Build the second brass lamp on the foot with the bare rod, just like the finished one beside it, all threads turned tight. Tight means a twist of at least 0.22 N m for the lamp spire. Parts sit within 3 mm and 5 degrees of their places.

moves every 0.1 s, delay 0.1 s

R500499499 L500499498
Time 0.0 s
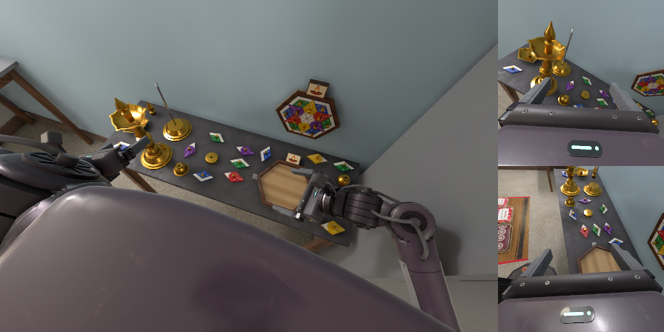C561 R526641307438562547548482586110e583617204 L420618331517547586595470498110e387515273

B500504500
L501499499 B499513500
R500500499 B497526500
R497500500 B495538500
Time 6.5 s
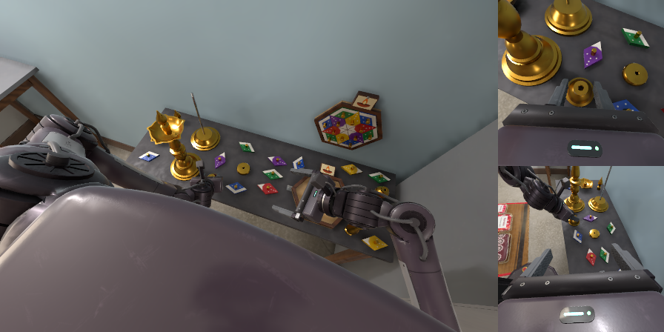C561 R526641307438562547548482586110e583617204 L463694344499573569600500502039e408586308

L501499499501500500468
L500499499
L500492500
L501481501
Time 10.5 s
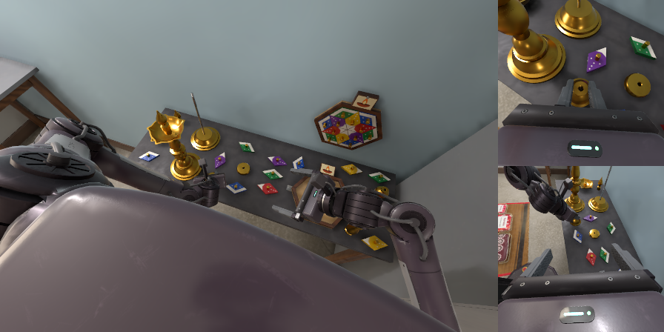C561 R526641307438562547548482586110e583617204 L463694346489572568599500516027e410588308

L500496499
L500489499
L503475501501499500500
L507462503501497500500
L511454504500495500500
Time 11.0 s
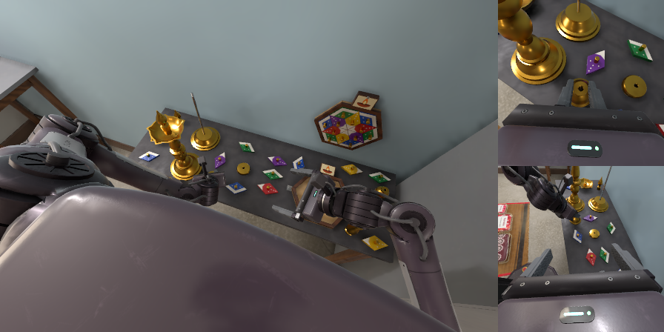C561 R526641307438562547548482586110e583617203 L463689346489572568599500516027e408585308

L514451506500493500500
L516451507500492500500
L516453507501491500500
L514453508501491500500
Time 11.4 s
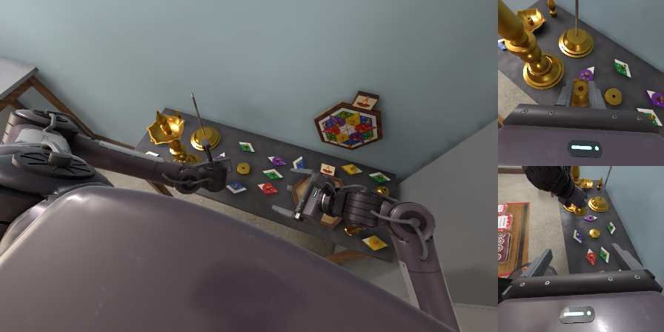C561 R526641307438562547548482586110e583617203 L469669349482572567597500525027e403581306

L512451511501490500500
L507451516501489500500e509523489
L502451521501488500500e513519496
L495454526501488500500e513515499
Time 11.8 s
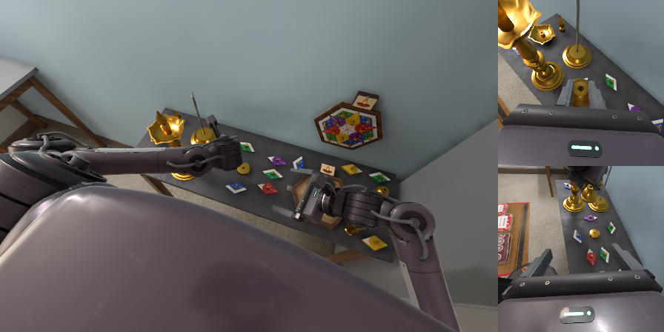C561 R526641307438562547548482586110e583617204 L474648354472572563592501540027e403590298

L488459530501489500500e512511501
L481466533501490500500
L475472535501490500500
L471477535501491500500
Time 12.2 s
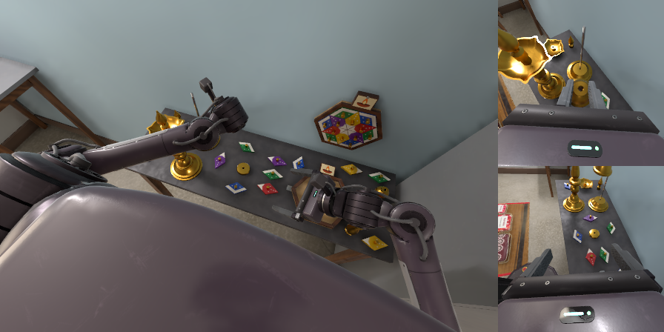C561 R526641307438562547548482586110e583617203 L469631367462572558584500555027e408596297

L470480535501492501500
L474484530500494501500
L482489521500496500500
L489493512501498500500
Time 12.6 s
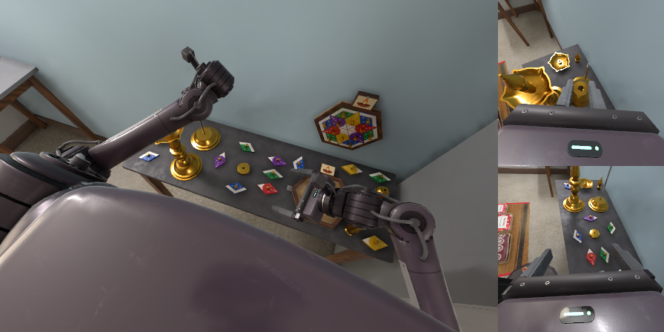C561 R526641307438562547548482586110e583617203 L456623382455572552576501564027e412599298

L496495504
hold
hold
L500499498
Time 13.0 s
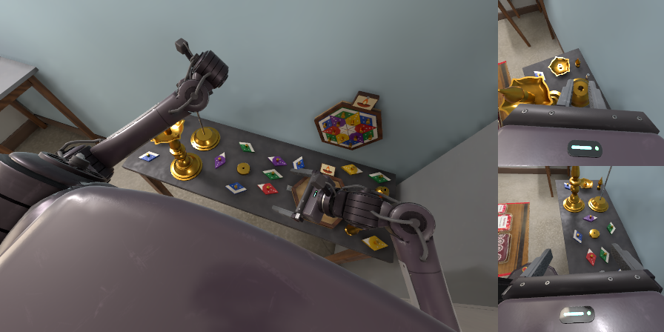C561 R526641307438562547548482586110e583617203 L453621386454572552575501566027e412599298

L499499501
L497499508
L494499516
L492498522
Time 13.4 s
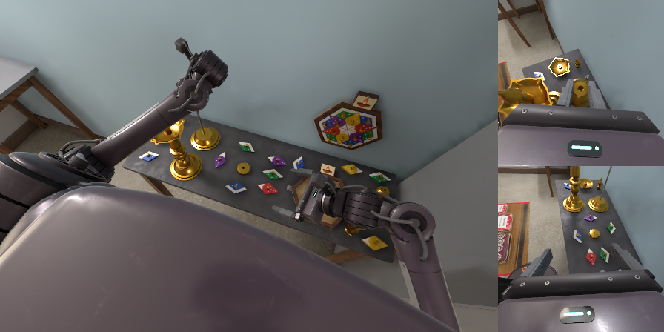C561 R526641307438562547548482586110e583617203 L453621387454572552575501566027e413599299

L492499522
L494503517
L496506511
L498507504
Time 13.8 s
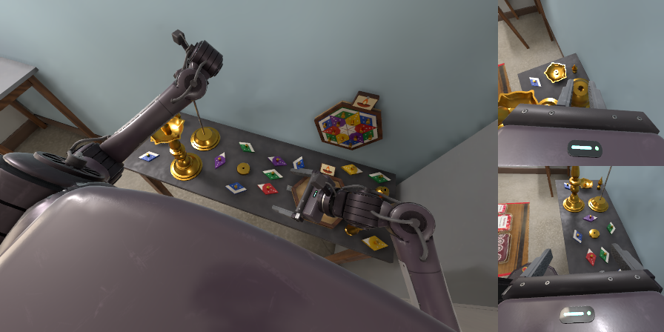C561 R526641307438562547548482586110e583617203 L449622397454572552575501566027e417600301

L500508499
L501510497
L500516498
L500527499
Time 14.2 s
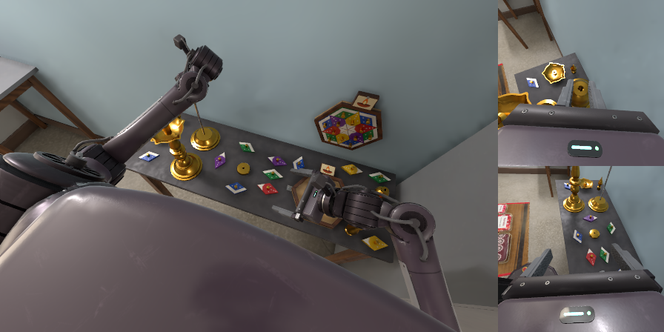C561 R526641307438562547548482586110e583617203 L449627398454572552575501566027e418601300

L501537498
L501543498
L500545498
L500546498e512508498
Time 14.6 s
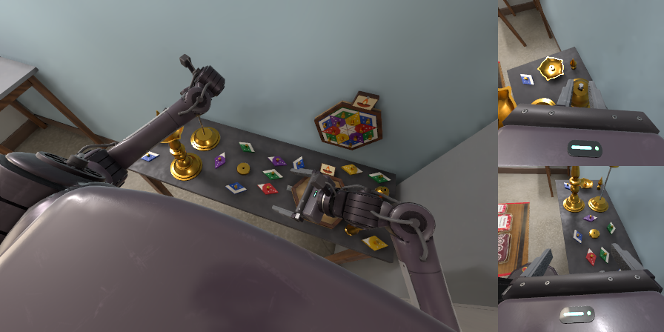C561 R526641307438562547548482586110e583617203 L449642398454572552575501566027e419603298

L501545498
L501545498
L501545498
L501545498
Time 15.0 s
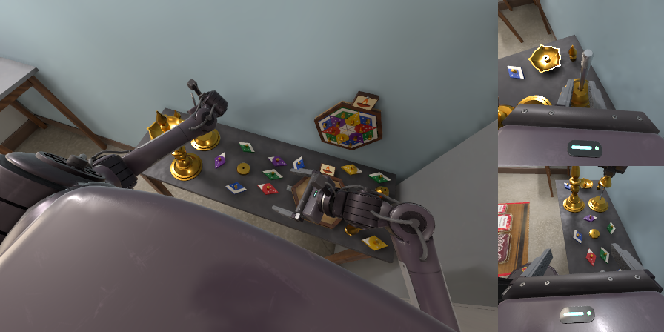C561 R526641307438562547548482586110e583617203 L448664398454572552575501566027e423606297

L501539498
L501528498
L501518498
L500511498
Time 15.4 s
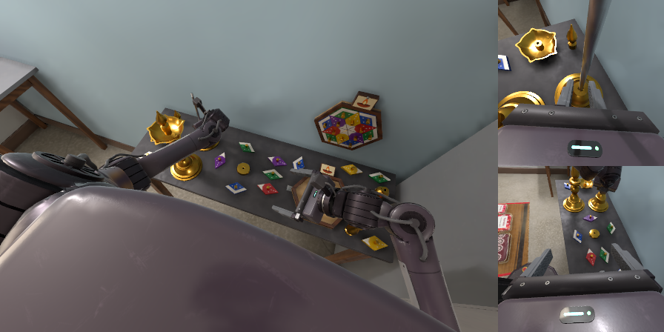C561 R526641307438562547548482586110e583617203 L449681398454572552575501566027e430609298

L500506498
L500502498
hold
hold
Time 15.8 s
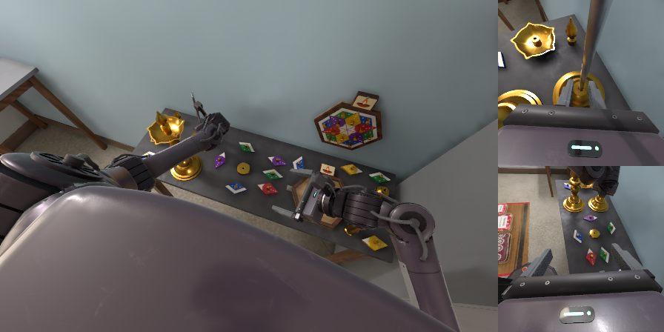C561 R525641307438562547548482586110e583617203 L448685399454572552575500566027e432609299

L500499499500500500500
hold
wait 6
R507503500500502500460 L500498499500500500517
R516507502500505501500 L500499499
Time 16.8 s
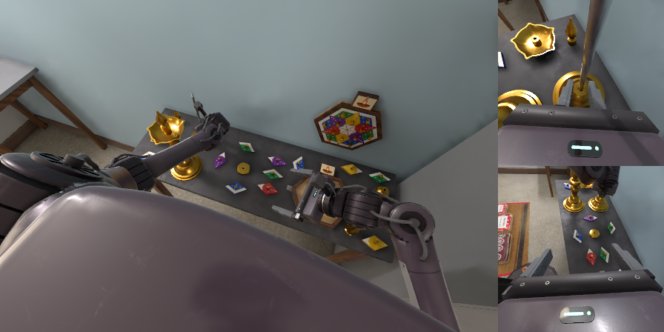C561 R526641307438562547548482586110e583617203 L448684398454572552575500566027e432609298

R528512503499510501500
R538516505499514501500
R542518506499516502500e497498482
R541517507499518502500e495499483
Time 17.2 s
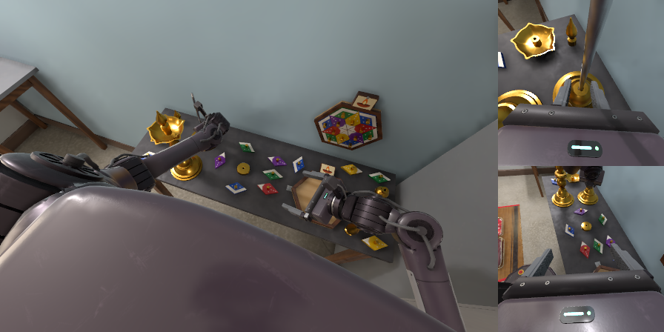C561 R537646309444562555559484579100e584616197 L448685398454572552575500566042e432609298

R539516506499518502500e504495485
R537516505499518501500e508493487 L501498498
R536515505499518501500e509492489 L504495494
R535514505499518502500e505494492 L509490488
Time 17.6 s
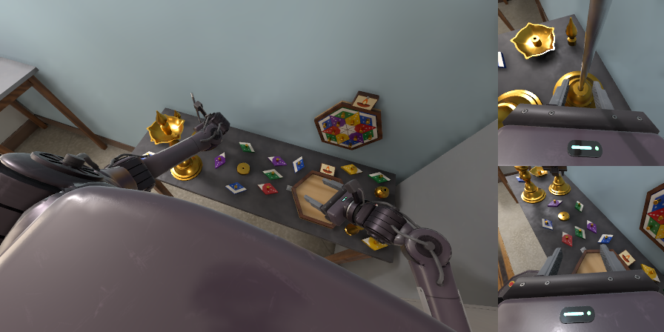C561 R554654312458562567578487561070e585614190 L449684398454572552575500566044e432609298

R534514504499518502500e502497494 L515483478
R533514504499518502500e504497496 L518477469499500500500
R533513503498518502500e501499498 L514479459498503499500
R533513504498518501500 L509484452497506498500
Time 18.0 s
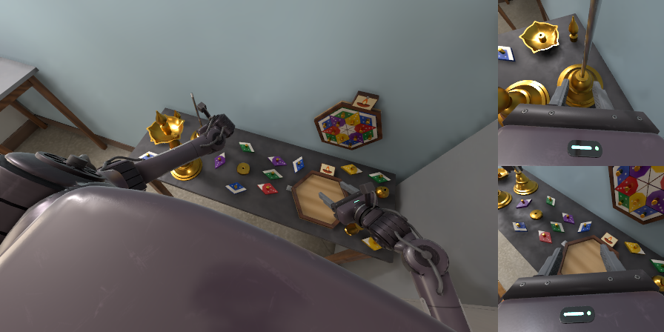C561 R569660314475562574592491538070e587611186 L454678390454572552575501566044e426609296

R532513504499518501500 L506489447496508498500
R532513503499518501500 L503490447496508498500
R533514503499518502500e498502506 L497493447495509498500
R534514503499518502500e502502508 L491496448495510497500
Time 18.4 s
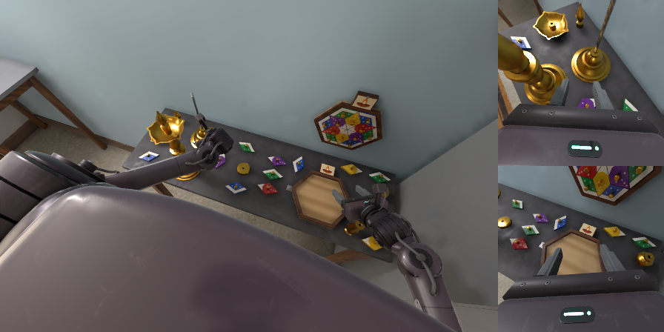C561 R584666317495564577599494512070e584613187 L458672368462576553582501557044e411605287

R534514503499518501500 L482500451495511497500
R534514503498518501500 L473503455495511497500
R535514503498518502500 L465506462495510497500e482486434
R537515503499518502500 L460509467495509498500e490485432
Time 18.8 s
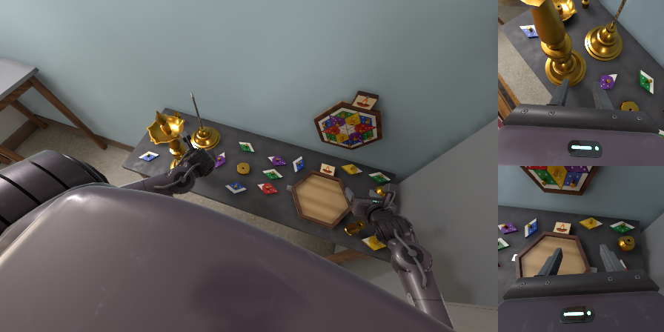C561 R599673318514565574599497485070e582614190 L450672347475582552590501543044e397598267

R538516503499518502500 L457510469495508499500e493481441
R540517503498518501500 L460509473496507499500
R542518503498517501500 L469506480498505499500
R541518503499515501500 L480504488499503499500
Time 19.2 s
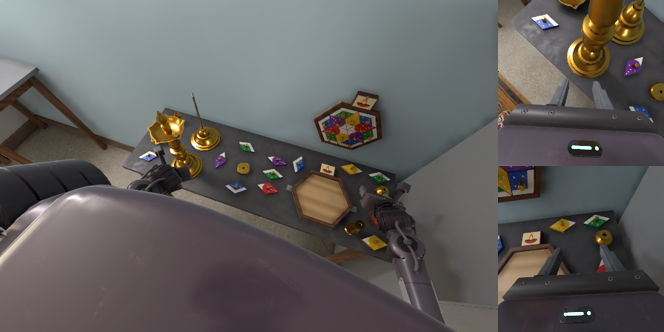C561 R616681320531568567591499458070e580618199 L433676334484586548595501531044e393590242

R531513503499511501500 L491502494
R520508501500507501500e498501515
R509503499500503500500e497501508
hold
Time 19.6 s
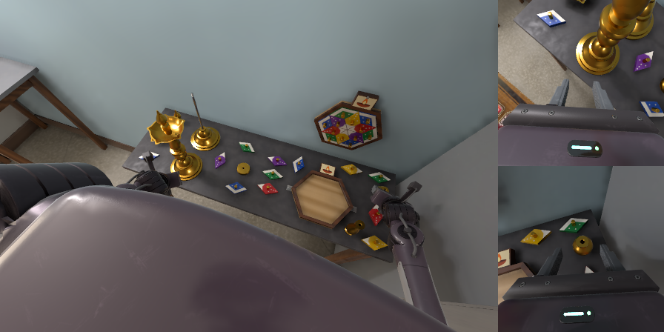C561 R630687321540569560582501443070e580618208 L428677331486587548596500528044e391586238

hold
R500499499
hold
hold
hold
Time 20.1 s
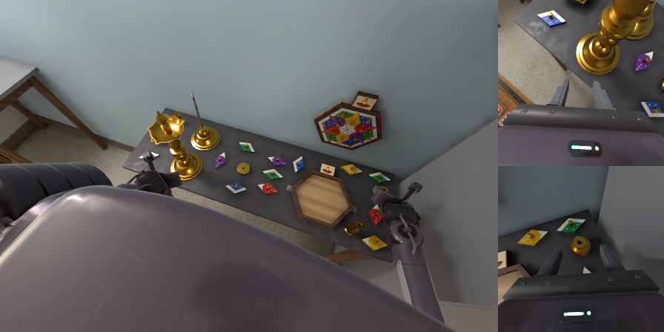C561 R631687321541569559582500443070e580618208 L428677331486587548596500528044e392586238

hold
hold
R503505502
R505512507
R506519511
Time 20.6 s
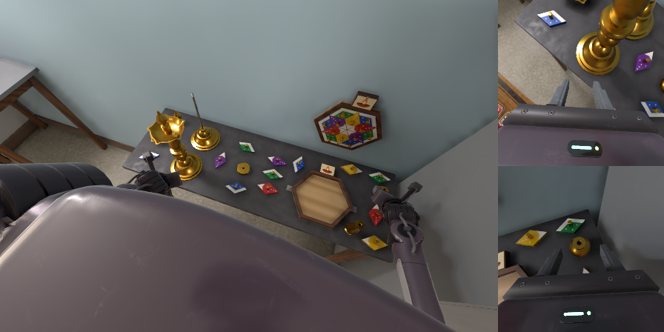C561 R632689322541569559582500443070e580618210 L428677331486586548596500528044e392586239

R507521512
R507519510500501500500
R504515507
R502508503
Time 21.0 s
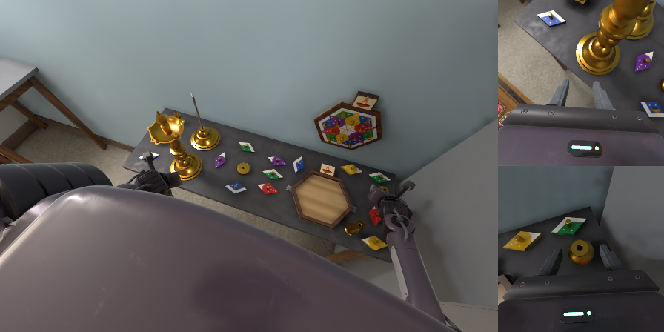C561 R634698327542569559582500442070e580617220 L428677331486587548596500528044e391586238

hold
hold
hold
hold
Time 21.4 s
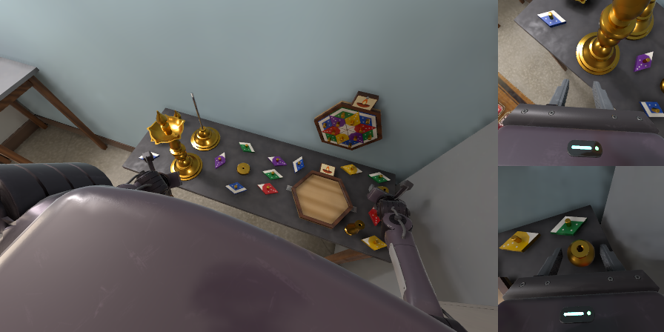C561 R634699328542569559582500442070e581617223 L428677331486587548596500528044e392586238

hold
R500499499500500500460
R500499499500500500460
R500499499500500500460
hold
R500499499501500500460
R500499499501500500460
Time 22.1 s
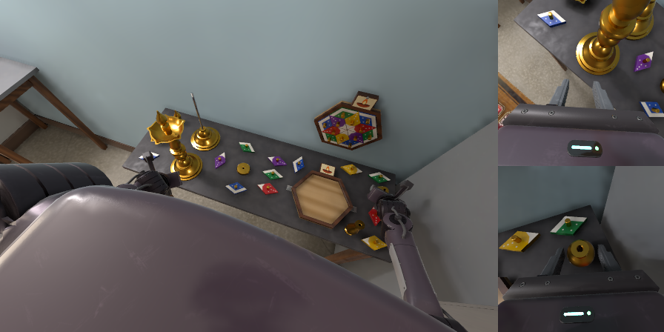C561 R634699328542569559582500442054e581617223 L428677331486587548596500528044e392586238

R500500499500500500490
R500500499500500500490
R500496499500500500490
R500489499
R494479499
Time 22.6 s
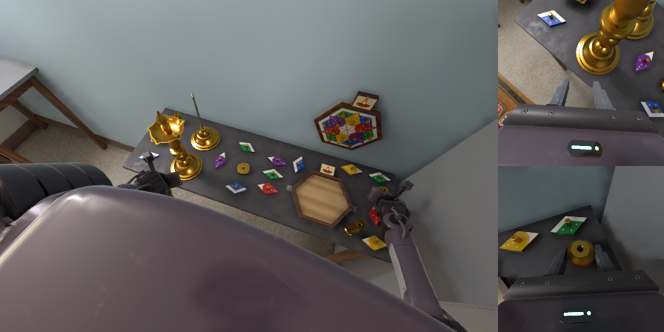C561 R634699328542569559582500442049e581617222 L428677331486587548596500528044e392586238

R482471497e494506478
R471468495e495505475 L499499498
R464471495e499502477
R466479496
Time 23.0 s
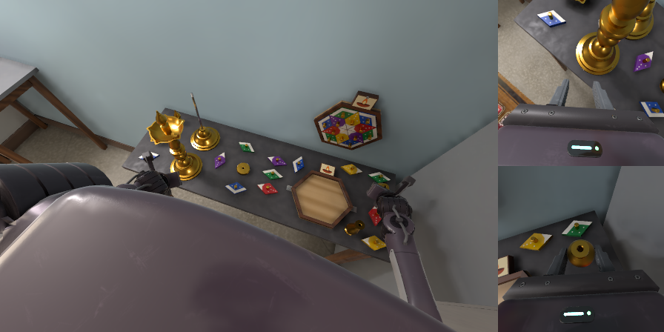C561 R627688327542569559582500442049e579618213 L428677331486587548596500528044e391586238

R476487497
R487493499
hold
hold
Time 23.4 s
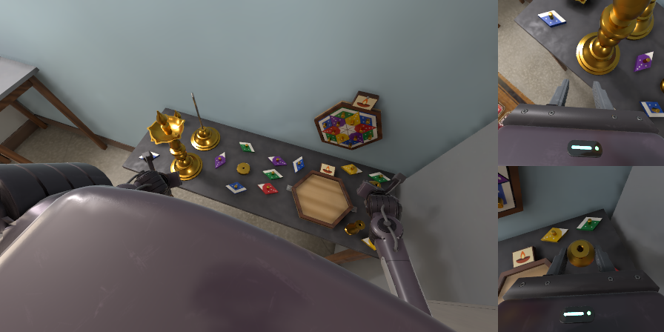C561 R617681326542569559582500442049e579619208 L428677331486587548596500528044e392586238

hold
hold
B500502500
B500507500
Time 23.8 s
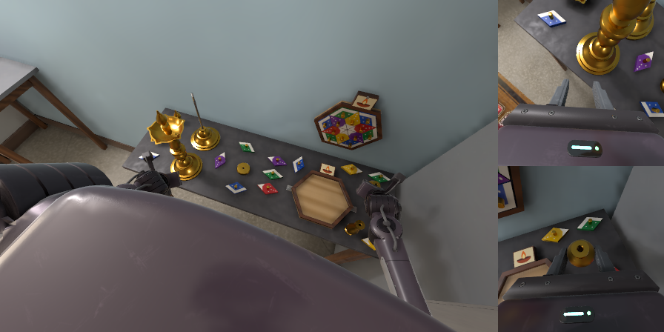C561 R616681326542569559582500442049e578619208 L428677331486587548596500528044e391586238

B500514500
B501522500
B501530500
B501537501
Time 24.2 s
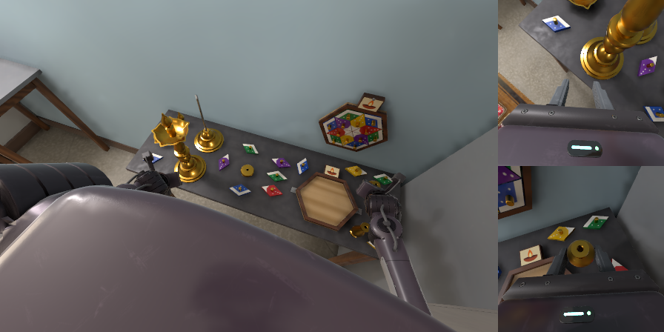C561 R616682327541569559582500442049e579619208 L427677331485586548596501528044e392586238

B501543501
B501547500
R499498499 B501552500
B501556501
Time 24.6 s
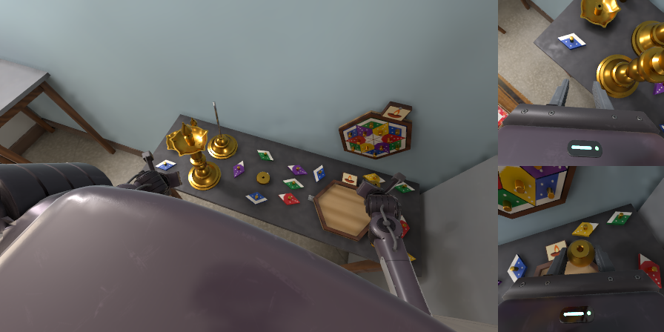C561 R616682326542569559582500442049e580619207 L428677331486586548596500528044e394586237

B501559501
B501561500
B502563500
B502564500
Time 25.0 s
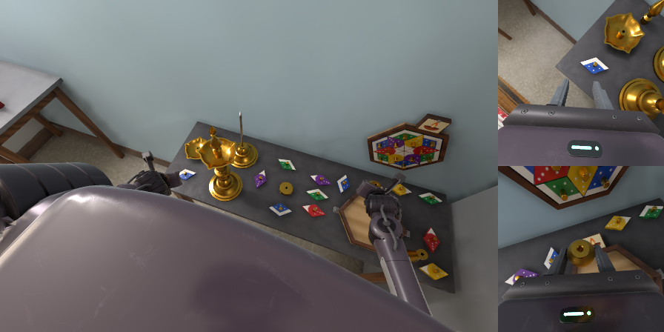C561 R616681326542569559582500442049e581619206 L428677331486587548596500528044e394586236

B501563501
B501561501
B501558500
B501555500
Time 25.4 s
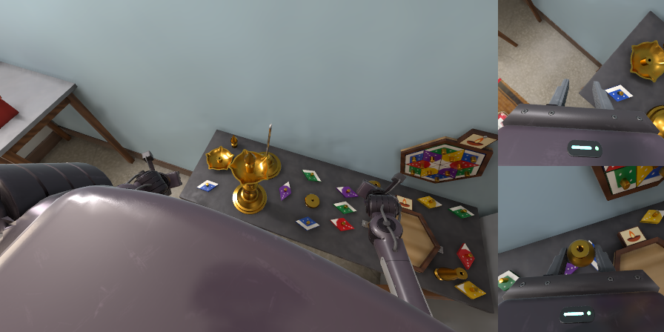C561 R616681326542569559582500442049e582619206 L428677331486587548596500528044e395586236

B501551500
B502546501
B502540500
B501534500
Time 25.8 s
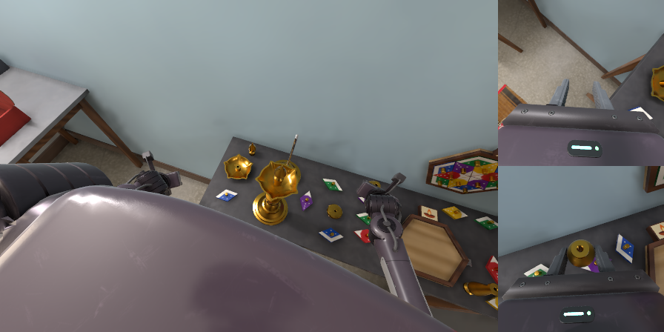C561 R617681326542569559582500442049e581619206 L428677331486587548596500528044e394586237

B500528500
B500520501
B500513500
hold
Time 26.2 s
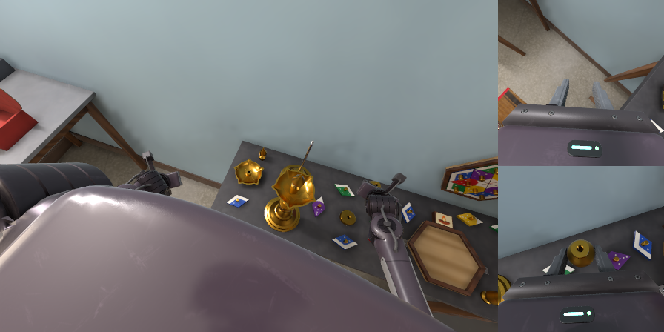C561 R617681326542569559582500442049e580619207 L429677330486587548596500528044e393586237

hold
hold
hold
hold
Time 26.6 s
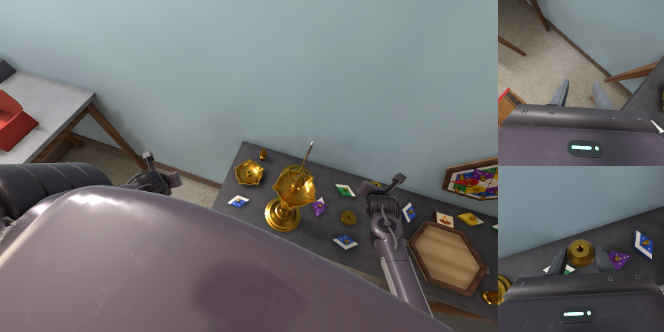C561 R616682326542569559582500442049e578619208 L428677331486586548596500528044e391586238

hold
hold
hold
hold
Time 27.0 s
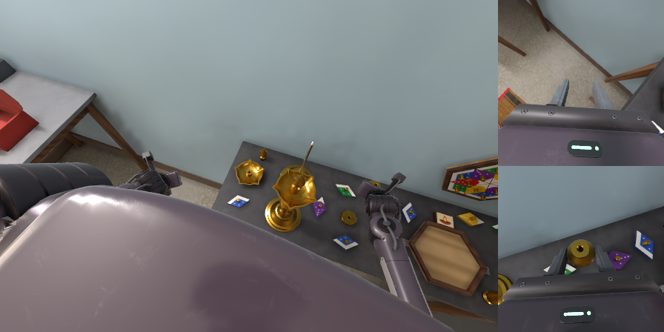C561 R616681326542569559582500442049e579619208 L428677331486587548596500528044e392586238

R495493500500498500500
R489486503500494500500
R480477506500489500500
R474470508500485500500
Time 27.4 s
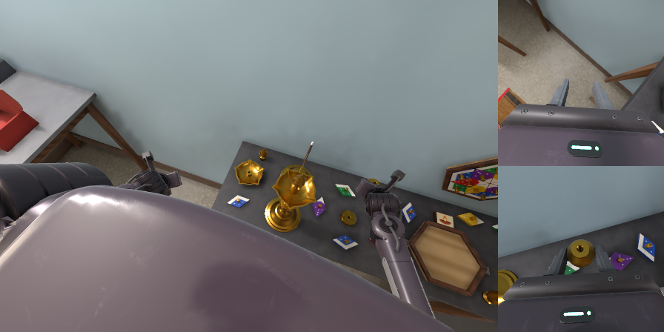C561 R613678327538569561585500448049e579619207 L428677331486587548596500528044e391586238

R472468509501483500500
R474470508501482500500e504498497
R475471508500482500500e503499500
R475472507500482500500e505499504
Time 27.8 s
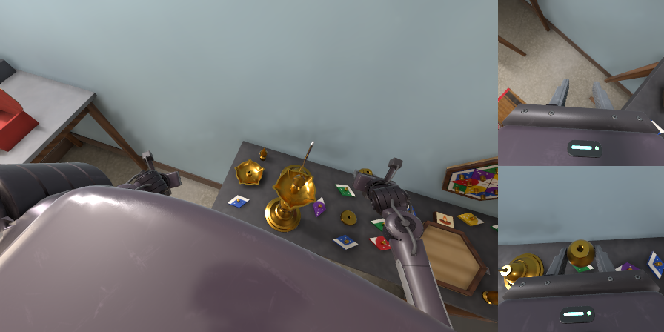C561 R601665332521569569596500471049e582617204 L428677331486587548596500528044e392586238

R476473507500482500500e506498507
R476474506500481501500e506497511
R477474506500481501500e507497515
R477474506500482500500e507497518
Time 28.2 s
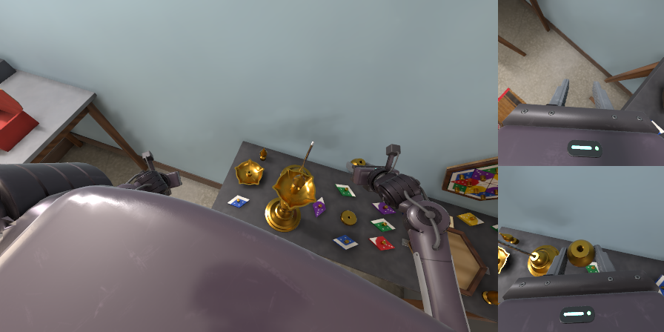C561 R590653335501569572600500499049e584617206 L428677331486587548596500528044e392586238

R476473506500482500500
R476472506501481500500
R475472506501481501500
R473471506500482501500
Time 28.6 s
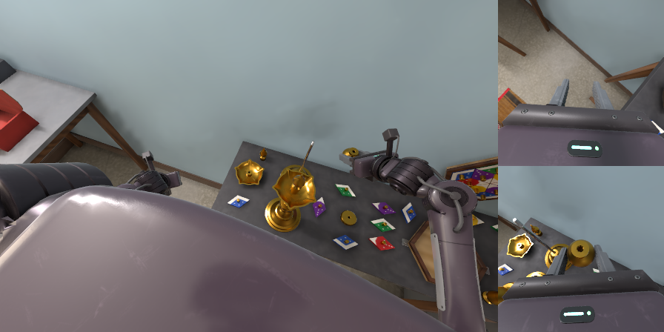C561 R580642338481569570596499527049e588615214 L428677331486587548596500528044e392586238

R472468507500482500500
R472467507500483500500
R478474505500488501500e513485525
R486483502500493501500e515485514
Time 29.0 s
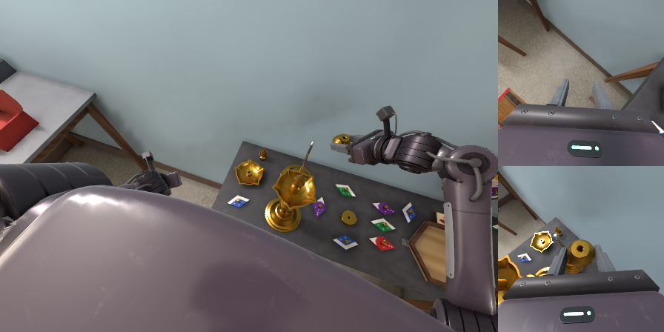C561 R568629341464569563587500550049e592610227 L428677331486587548596500528044e391586238

R494491500e509491507
hold
R500499498
hold
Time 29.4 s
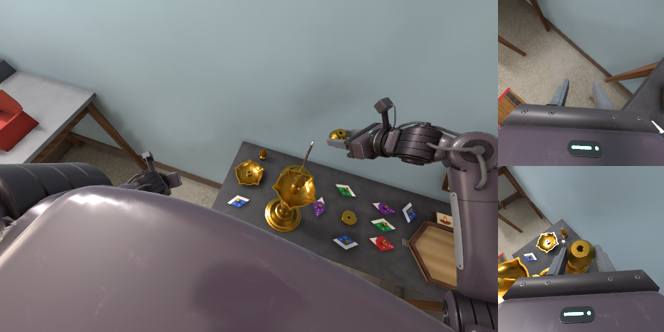C561 R565626342461569561584500554049e595606231 L428677331486587548596500528044e391586238

hold
hold
R493498500
R485498502
R479498504
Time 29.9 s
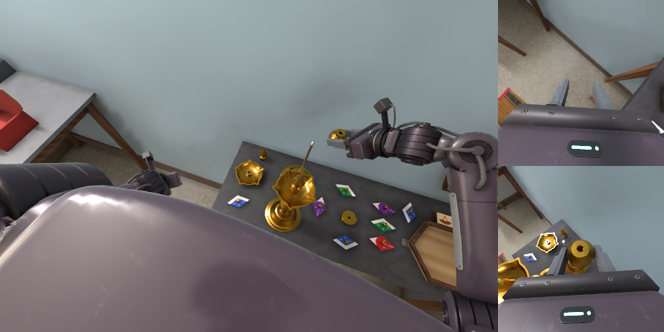C561 R564626342461569561585500553049e595606231 L428677331486587548596500528044e391586238

R475499505
R475500505
R479501504
R488504501
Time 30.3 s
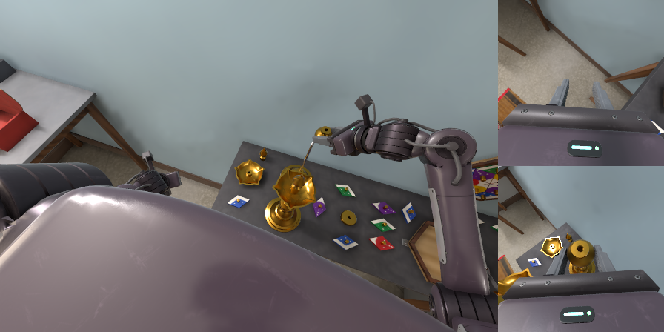C561 R554626345461569561585500553049e592608234 L428677331486587548596500528044e392586238

R496508499
R500509498
R501509498
R501515498e495505496
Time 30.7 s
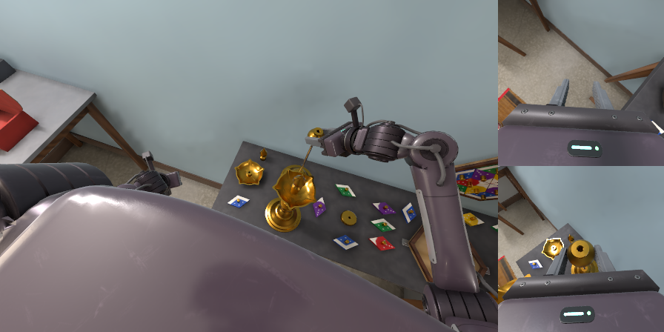C561 R550629345461569561585500553049e590609234 L428677331486587548596500528044e392586238

R500520499
R500529499
R500538498
R501543498
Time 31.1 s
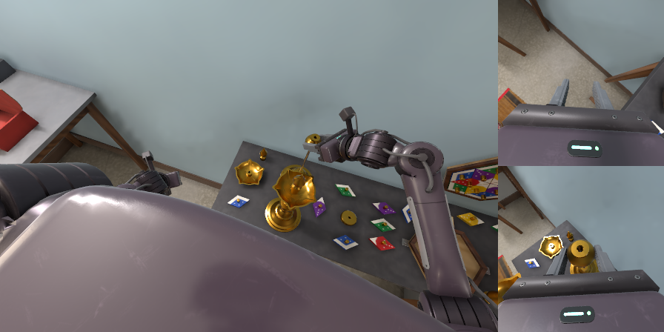C561 R550639345461569561585500553049e589611231 L428677331486587548596500528044e392586238

R501544498e492506493
R501543498e490506496
R500543498e493504499
R500541498e500499503
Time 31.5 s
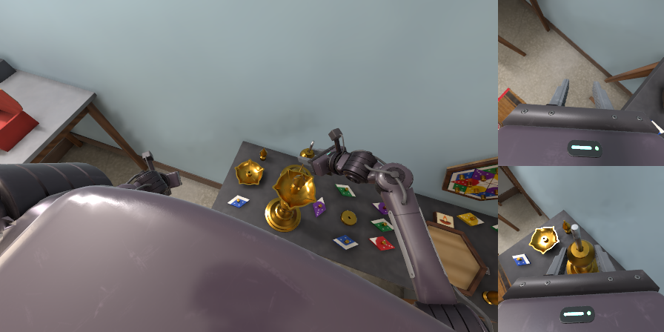C561 R550659345461569561584500554049e585614227 L428677331486587548596500528044e392586238

R500539498e506495507
R501529498e507494508
R501518498e506495507
R501510498e505496507
